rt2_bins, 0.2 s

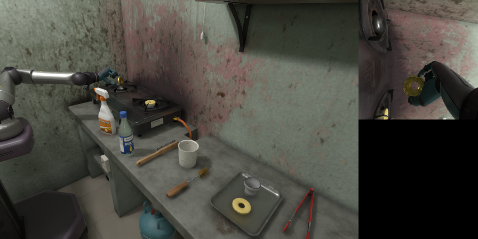R 677 146 255, 81 -45 -39, 59 66 46, 41, tips 15 6 125, 15 79 125, 6 45 63, -10 43 56, -22 41 51. Base. Camera 220 -1069 636, 55 69 -47, 79 -61 3

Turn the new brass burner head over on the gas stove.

0 131 135 100 81 129 136 186 128 128 128 128 128 128 128 128 128 128 128 128 128 128 128 128 128 128
